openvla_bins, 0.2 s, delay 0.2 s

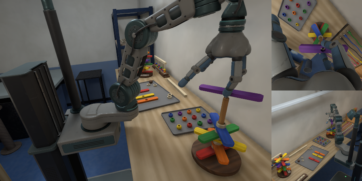R 270 -16 461, 7 91 41, 6 41 -91, 139, tips 0 -126 136, 32 0 163, 0 32 163, -126 0 136. Base. Camera 498, -8 -91 -42

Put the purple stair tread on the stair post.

128 133 131 128 128 128 198 128 128 128 128 128 128 128 128 128 128 128 128 128 128 128
